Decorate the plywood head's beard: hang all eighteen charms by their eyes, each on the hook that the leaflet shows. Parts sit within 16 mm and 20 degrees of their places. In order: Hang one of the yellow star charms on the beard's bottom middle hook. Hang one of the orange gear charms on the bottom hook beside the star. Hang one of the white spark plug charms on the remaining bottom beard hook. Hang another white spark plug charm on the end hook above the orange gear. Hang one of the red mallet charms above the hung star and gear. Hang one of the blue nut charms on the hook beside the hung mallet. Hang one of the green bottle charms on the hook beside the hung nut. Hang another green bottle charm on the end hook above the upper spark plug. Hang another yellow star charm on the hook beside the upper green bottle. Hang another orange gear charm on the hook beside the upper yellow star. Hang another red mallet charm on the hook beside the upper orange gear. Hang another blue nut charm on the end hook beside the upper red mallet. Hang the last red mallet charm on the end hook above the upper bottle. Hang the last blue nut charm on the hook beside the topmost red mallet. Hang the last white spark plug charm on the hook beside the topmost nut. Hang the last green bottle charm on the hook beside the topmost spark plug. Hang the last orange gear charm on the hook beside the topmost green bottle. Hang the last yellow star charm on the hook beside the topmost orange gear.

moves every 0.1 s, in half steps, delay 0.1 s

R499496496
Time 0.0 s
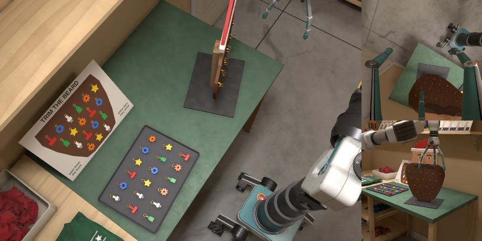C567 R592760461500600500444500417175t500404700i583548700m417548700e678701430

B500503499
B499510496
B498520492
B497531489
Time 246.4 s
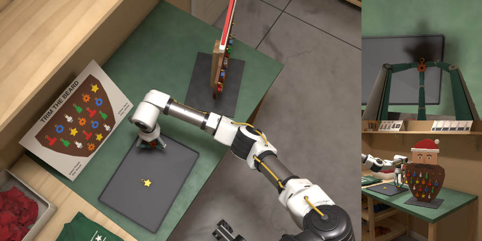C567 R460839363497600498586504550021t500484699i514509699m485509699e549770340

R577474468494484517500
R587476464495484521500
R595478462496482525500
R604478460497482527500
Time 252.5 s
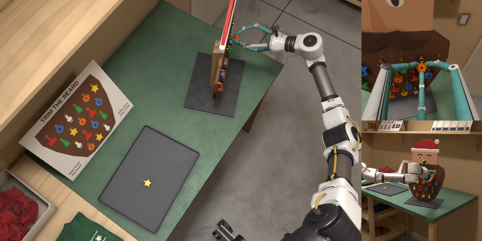C567 R544787457414535537551547573021t500484699i515508699m485509699e620767341

R492500497t500507498i490493496m509494496
Rt500502499i497498499m503498499
R499500496t500499500i501500500m499500500
R499498496t500499500i501501500m499501500
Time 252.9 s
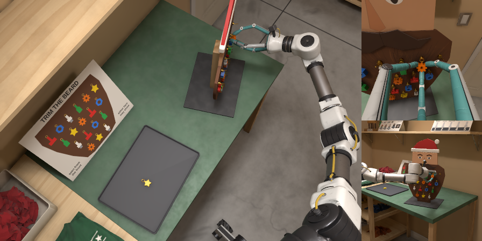C567 R543788458414535537551547572023t500482699i515509699m484509699e619767341

Rt500499500i501501500m499501500
Rt500498500i502501500m498501500
Rt500495500i505503500m496502500
Rt500495500m496502500
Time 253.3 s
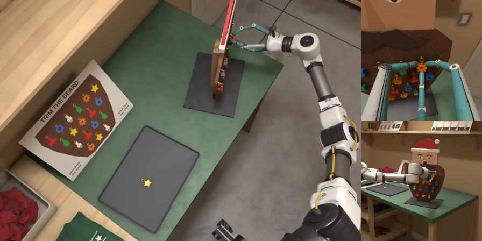C567 R543788458414535538551547572027t500480699i517510699m482511699e619767341

Rt500496500
hold
hold
Rm499500500
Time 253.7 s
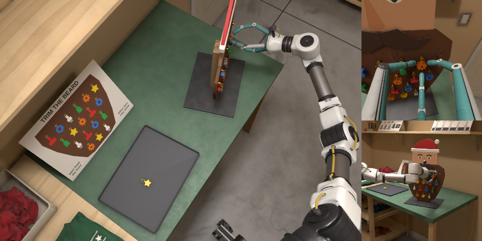C567 R543788458414535538551547572036t500475699i521512699m479512699e619767341

hold
Ri501500500
R506494492
R513490488
R523486484
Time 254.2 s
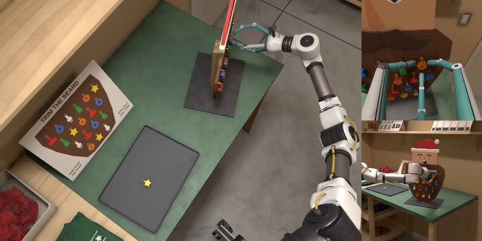C567 R543788457414535538551547572037t500475699i522512699m478512699e620767340

R532484479
R535486471497498500500
R537492458493496498500
R531504439487490495500
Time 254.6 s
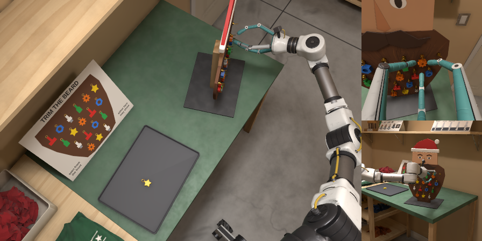C567 R548786454414536537551547572037t500475699i522512699m478512699e626766337

R526514419483486494500
R519526402476482489500e544492477
R511534387472478485500
R501540380471478480500
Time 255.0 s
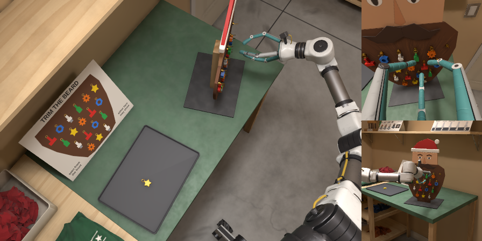C567 R553791438414545523547553570037t500475699i522512699m478512699e635765332

R495542375470478479500
R486542375471478475500
R480542374472478472500
R472542377473480470500
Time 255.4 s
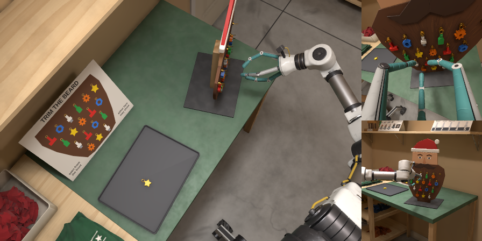C567 R552799418418557507546558567037t500475699i522512699m478512699e643760329

R466544377476482471500
R459544378480484472500
R452544379483486472500
R446542381487488474500
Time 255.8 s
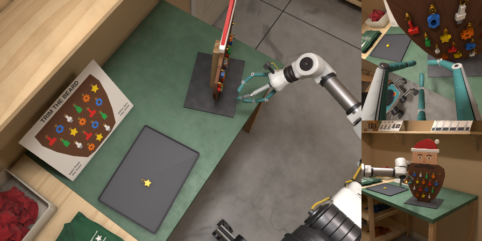C567 R547808397430571490550559564037t500475699i522512699m478512699e647754328

R439540382491490476500
R435538384492490480500
R430538385494492481500
R424536390495494483500
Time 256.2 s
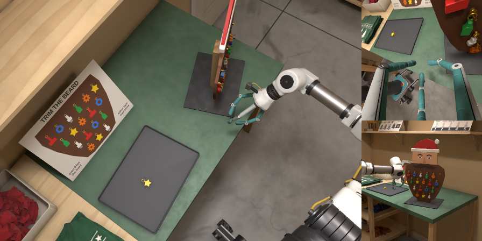C567 R536817374443580481555554564037t500475699i522512699m478512699e646753330

R419534393498494486500
R408530399498496489500
R403528405499496490500
R392524414501498489500e417576516
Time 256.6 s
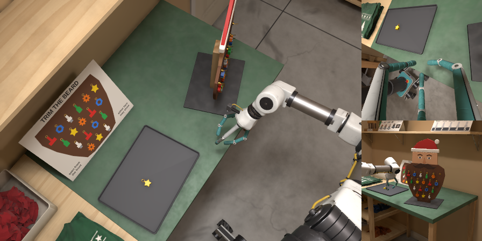C567 R524823358449583479557551564037t500475699i522512699m478512699e638761333

R385522424502500487500
R376518432502504485500
R371516442502506485500
R368514447502508479500
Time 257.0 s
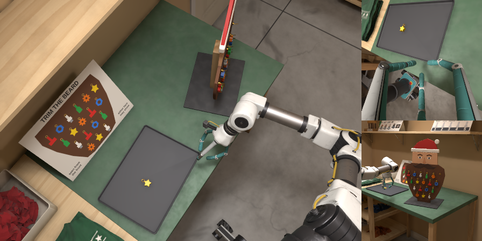C567 R504827345456587480561546564037t500475699i522512699m478512699e618774337

R366516451503508476500
R366518451504512469500
R365520450506514465500e304522508
R367520448509516459500e295508495
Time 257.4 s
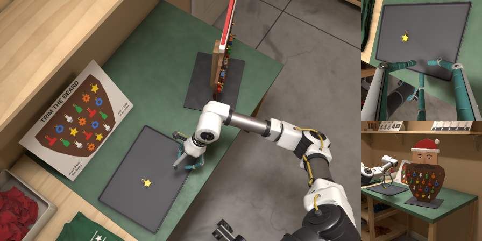C567 R482832337469593483571535561037t500475699i522512699m478512699e587780340

R368524444513520458500e293496480
R381524446516520461500
R398524450519520467500
R423520460517516477500
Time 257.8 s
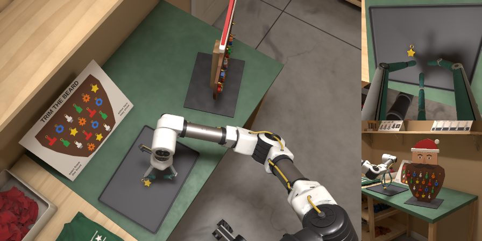C567 R461837329491599491583512554037t500475699i522512699m478512699e553779335

R448516469513512485500
R470510482e455480492
R485504489506504497500e479480503
R493500495e490484507
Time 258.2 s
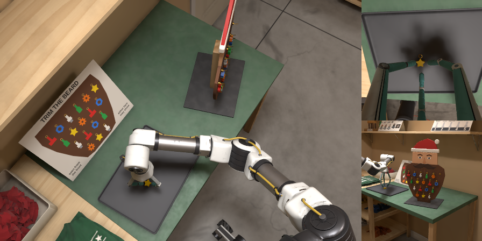C567 R453840325500600499587500549037t500475699i522512699m478512699e542775333

hold
R499498496
hold
hold
hold
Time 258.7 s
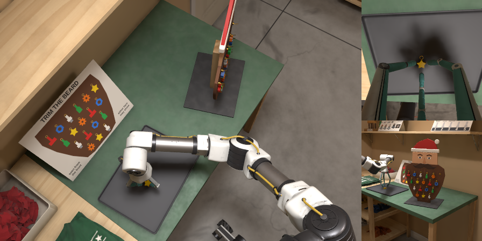C567 R452840325500600500588500548037t500475699i522512699m478512699e541774333

hold
R499498499
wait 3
R500504497500502500500
R500510497
R500520497
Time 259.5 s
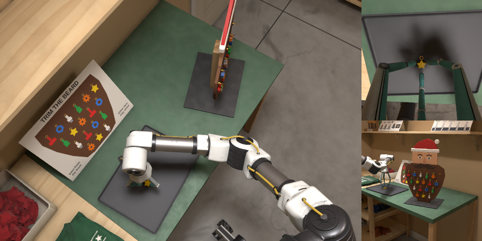C567 R452840325500600500588500548037t500475699i522512699m478512699e541775333

R499528496500502500500
R499530496
R500526497t500501500i498499500m502499500
R500518497t500504500i496498500m504498500
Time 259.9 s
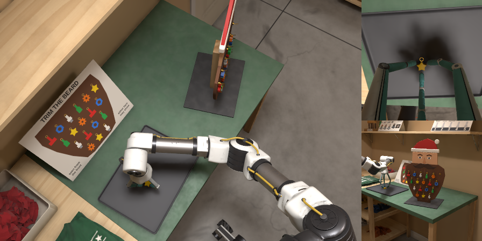C567 R452846325500600499588500547037t500476699i522512699m478512699e541776332

R500512497i496498500
R500508497t500504500i496498500m504498500
Rt500503500i496498500m504498500
Rt500503500i496498500m504498500
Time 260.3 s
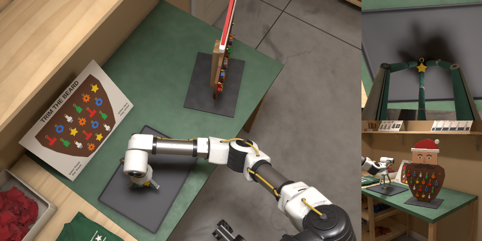C567 R452847325500600500588500547027t500481699i517510699m483510699e541777331

Rt500499500i500500501m499500500
Rt500503499i495498498m505497498
Rt500507498i490495497m510494497
Rt500511497i486492495m514492495
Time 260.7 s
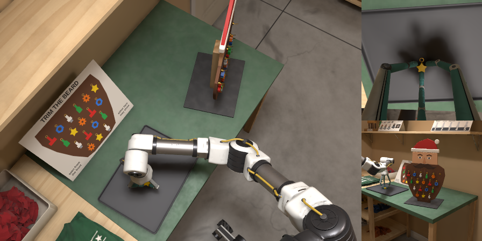C567 R452848325500600500588500547023t500482699i515509699m483509699e541777331

Rm514492495
Rt500509497
Ri488494496
hold
hold
